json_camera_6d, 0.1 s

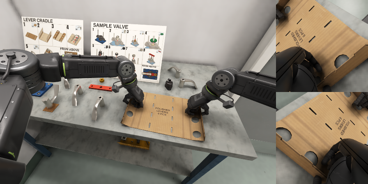R 258 101 556, 32 74 60, -92 9 38, 14, tips 14 19 92, 14 55 92, 5 36 62, -8 34 56, -18 33 50. L -30 63 592, -35 62 70, -91 -41 -10, 17, tips 14 -17 92, 14 -56 92, 5 -37 62, -9 -34 55, -18 -33 50. Base. Camera 1349, 0 -73 -69
{"right": {"position": [0.258, 0.101, 0.556], "rotation": [-0.226, 0.671, -0.707, -0.920, 0.090, 0.380], "gripper": 0.014, "thumb": [0.014, 0.019, 0.092], "index": [0.014, 0.055, 0.092], "middle": [0.005, 0.036, 0.062], "ring": [-0.008, 0.034, 0.056], "little": [-0.018, 0.033, 0.050]}, "left": {"position": [-0.030, 0.063, 0.592], "rotation": [-0.224, 0.672, -0.706, -0.908, -0.407, -0.100], "gripper": 0.017, "thumb": [0.014, -0.017, 0.092], "index": [0.014, -0.056, 0.092], "middle": [0.005, -0.037, 0.062], "ring": [-0.009, -0.034, 0.055], "little": [-0.018, -0.033, 0.050]}, "base": [0.000, 0.000, 0.000]}

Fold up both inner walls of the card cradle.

{"right": {"position": [0.251, 0.102, 0.559], "rotation": [-0.226, 0.670, -0.707, -0.931, 0.064, 0.358], "gripper": 0.000, "thumb": [0.014, 0.029, 0.089], "index": [0.014, 0.055, 0.091], "middle": [0.005, 0.036, 0.062], "ring": [-0.008, 0.034, 0.056], "little": [-0.017, 0.033, 0.049]}, "left": {"position": [-0.025, 0.066, 0.593], "rotation": [-0.223, 0.676, -0.703, -0.917, -0.390, -0.084], "gripper": 0.002, "thumb": [0.014, -0.032, 0.088], "index": [0.014, -0.057, 0.092], "middle": [0.005, -0.037, 0.062], "ring": [-0.009, -0.034, 0.056], "little": [-0.017, -0.033, 0.050]}, "base": [0.000, 0.000, 0.000]}
